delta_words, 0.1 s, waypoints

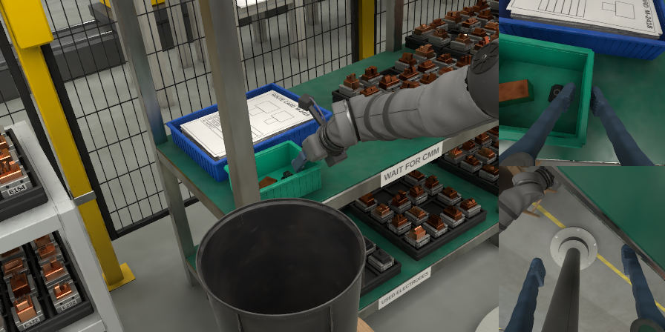R 309 182 932, 0 100 0, 14 0 99, 124. L 47 622 959, -34 71 61, 88 0 48, 22. Camera 1207, -7 54 84, 99 13 0

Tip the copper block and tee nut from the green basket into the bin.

L right 0 ccw 1 close 22
